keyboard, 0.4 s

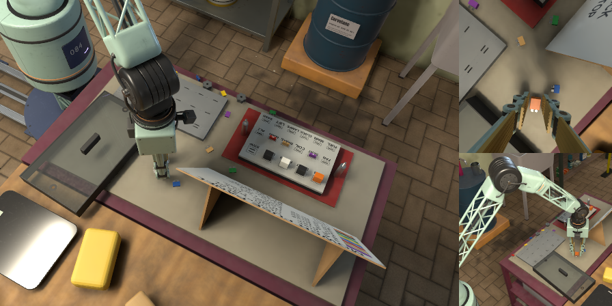R -104 903 463, 0 100 0, 13 0 -99, 30. Base. Camera 1800, 7 87 49, 100 -8 0

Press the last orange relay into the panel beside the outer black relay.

> d1 r8 w1 q1 j2 x2
